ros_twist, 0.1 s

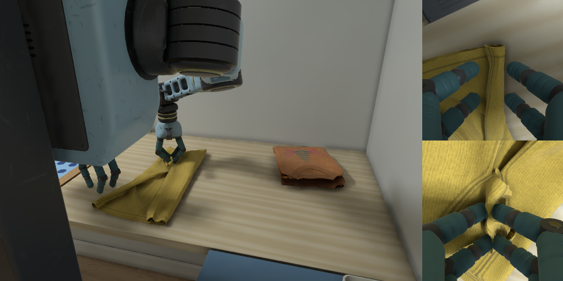R 518 27 29, 1 0 -100, -42 91 0, 0, tips 19 -10 128, 19 6 127, -19 5 128, -19 -6 128. L 261 110 70, 1 0 -100, 39 92 1, 26, tips 19 21 131, 19 -21 131, -19 -21 131, -19 21 131. Base. Camera -325 -361 465, 89 26 -38, 27 -96 -2

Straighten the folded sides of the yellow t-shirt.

right_twist: {linear: {x: 0.000, y: -0.020, z: 0.033}, angular: {x: 0.11, y: -0.18, z: -0.04}}
right_gripper: {position: 0.000}
right_thumb: {thumb_x: 0.000, thumb_y: 0.000, thumb_z: 0.000}
right_index: {index_x: 0.000, index_y: 0.000, index_z: 0.000}
right_middle: {middle_x: 0.000, middle_y: 0.000, middle_z: 0.000}
right_ring: {ring_x: 0.000, ring_y: 0.000, ring_z: 0.000}
left_twist: {linear: {x: 0.000, y: 0.000, z: 0.000}, angular: {x: 0.00, y: 0.00, z: 0.00}}
left_gripper: {position: 0.026}
left_thumb: {thumb_x: 0.000, thumb_y: 0.000, thumb_z: 0.000}
left_index: {index_x: 0.000, index_y: 0.000, index_z: 0.000}
left_middle: {middle_x: 0.000, middle_y: 0.000, middle_z: 0.000}
left_ring: {ring_x: 0.000, ring_y: 0.000, ring_z: 0.000}
cmd_vel: {linear: {x: 0.000, y: 0.000}, angular: {z: 0.00}}
